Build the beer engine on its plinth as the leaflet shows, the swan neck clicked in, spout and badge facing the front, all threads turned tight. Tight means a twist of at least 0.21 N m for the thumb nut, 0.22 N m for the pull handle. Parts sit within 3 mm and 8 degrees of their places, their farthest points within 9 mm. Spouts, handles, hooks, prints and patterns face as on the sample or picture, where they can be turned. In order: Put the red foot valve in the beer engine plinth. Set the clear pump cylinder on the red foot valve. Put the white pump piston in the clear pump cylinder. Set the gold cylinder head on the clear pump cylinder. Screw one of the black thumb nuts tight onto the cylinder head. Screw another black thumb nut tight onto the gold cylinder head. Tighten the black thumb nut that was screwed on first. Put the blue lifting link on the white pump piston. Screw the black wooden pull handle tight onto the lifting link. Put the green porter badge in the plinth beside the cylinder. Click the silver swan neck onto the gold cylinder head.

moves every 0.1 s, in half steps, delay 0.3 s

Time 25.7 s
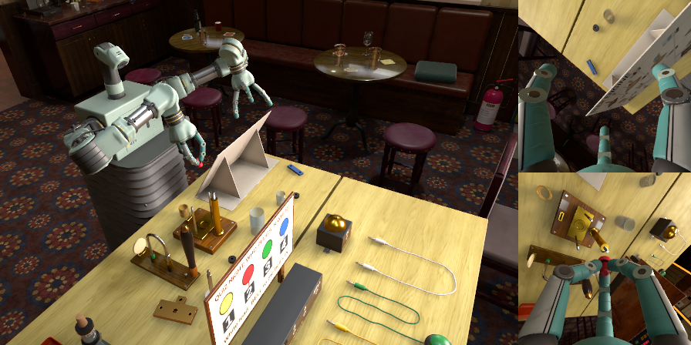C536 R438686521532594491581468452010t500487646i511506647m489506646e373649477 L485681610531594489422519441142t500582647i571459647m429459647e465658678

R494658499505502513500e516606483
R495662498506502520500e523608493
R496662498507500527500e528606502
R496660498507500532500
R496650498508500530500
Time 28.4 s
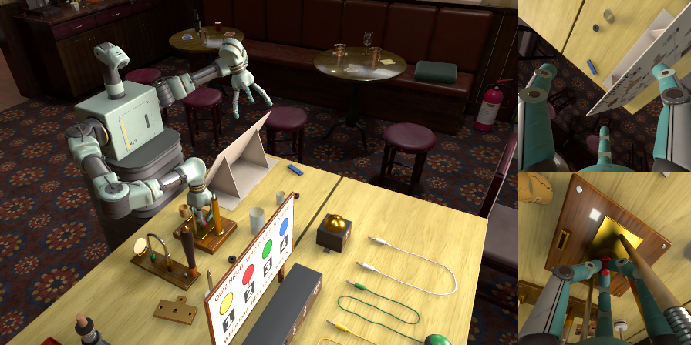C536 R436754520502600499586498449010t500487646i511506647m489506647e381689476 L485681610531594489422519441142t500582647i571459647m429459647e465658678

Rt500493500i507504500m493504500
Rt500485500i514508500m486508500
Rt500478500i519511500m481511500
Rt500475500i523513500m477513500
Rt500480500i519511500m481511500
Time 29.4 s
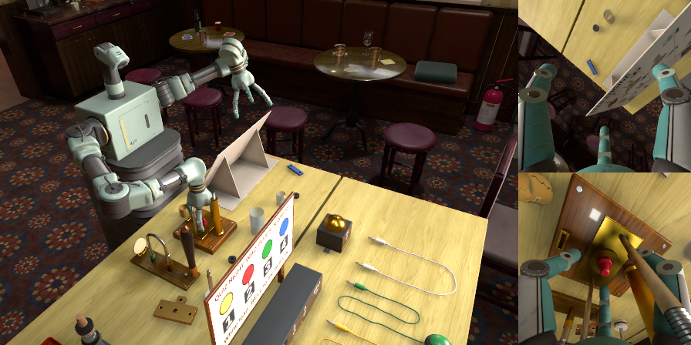C536 R436754520502600499586498449081t500451647i542524647m458524647e381689476 L485681610531594489422519441142t500582647i571459647m429459647e465658678

hold
R497490501
R497474501
R498446499
R500412500e504450500
R503378499499502497500e505428502
R504352502e503412503
R511336500499504493500e503404508
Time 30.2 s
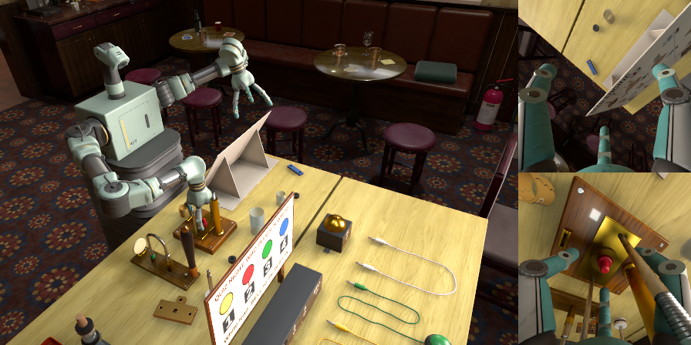C536 R436751520502600499586498449085t500450647i544525647m457525647e381688476 L485681610531594489422519441142t500582647i571459647m429459647e465658678

R519330502500506491500
R534342502498512486500
R552366502497516479500
R573408503497524472500
R598456503500530465500
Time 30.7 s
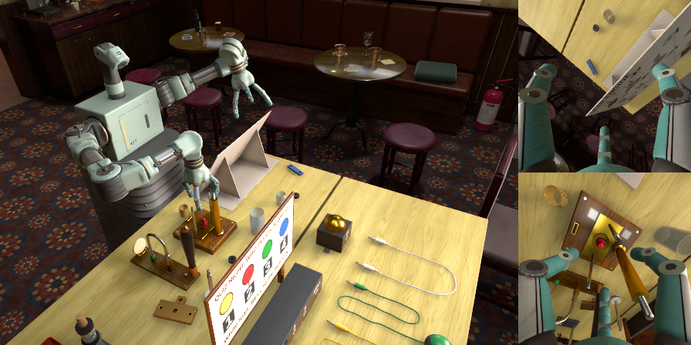C536 R438728520504600499585496448085t500450647i544525647m457525647e381671476 L485681610531594489422519441142t500582647i571459647m429459647e465658678

R618504501502536466500
R632546500507540475500
R636574500511540485500e575578556
R632598500514538493500
R620608502514534498500
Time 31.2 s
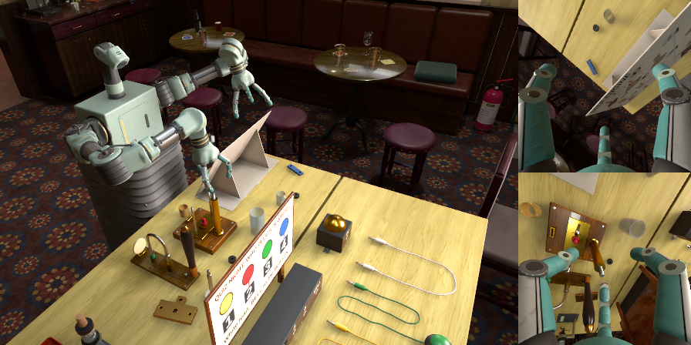C536 R454708520522598496573481435085t500450647i544525647m457525647e386663481 L485681610531594489422519441142t500582647i571459647m429459647e465658678

R603612501514530502500
R580600499512524503500
R553580500508516501500
R529554500504510500500
R511530500
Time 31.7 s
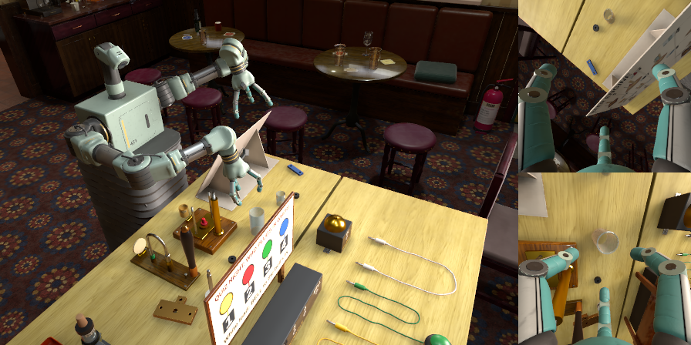C536 R480725520526597498554484417085t500450647i544525647m457525647e400677494 L485681610531594489422519441142t500582647i571459647m429459647e465658678

hold
R498502499500500500500
hold
hold
hold
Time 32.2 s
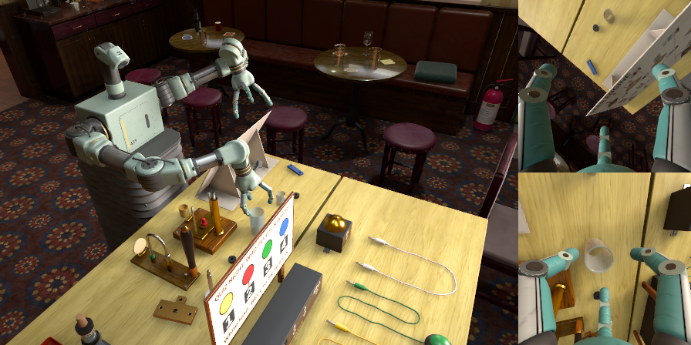C536 R487736520524597500547488413085t500450647i544525647m457525647e405684500 L485681610531594489422519441142t500582647i571459647m429459647e465658678

R496514500t500508500i493496500m507496500
R496530500t500512500i490494500m510494500
R494554499t500512500i490494500m510494500
R495566498t500512500i489494500m511494500
R495568498t500503499i496498499m504498499
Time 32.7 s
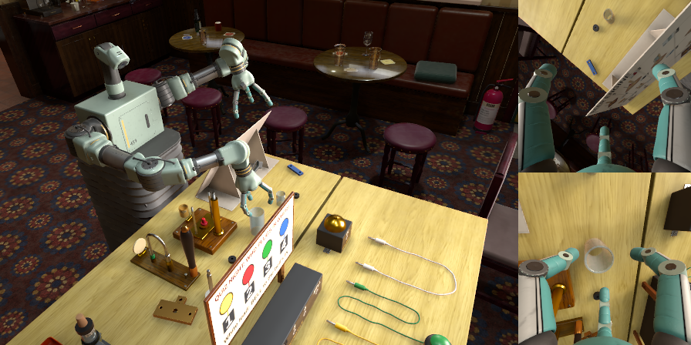C536 R487737520524597500548488413082t500451647i543524647m458524647e405684500 L485681610531594489422519441142t500582647i571459647m429459647e465658678

R496558498t500507498i490495497m510495497
R496538500t500507498i492495497m509495497
Ri489493497
Rt500508499i488492497m507495499
Ri487491496m508494498
